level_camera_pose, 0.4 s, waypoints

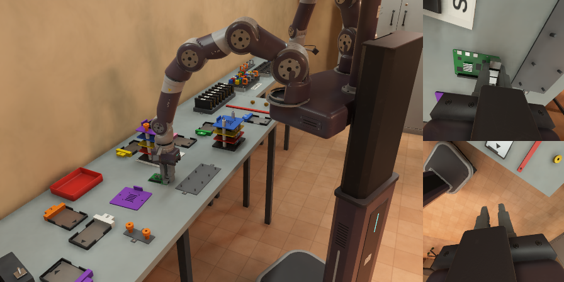R 362 537 1578, 0 100 0, -20 0 98, 21. L -188 738 1106, 1 100 0, 92 -1 -38, 18. Base. Camera 1604, -2 47 88, 100 4 0
R590634645500600500480500598021 L453684526501600500592499462018 B500500500

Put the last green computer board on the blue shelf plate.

L454674527501600500592499462000
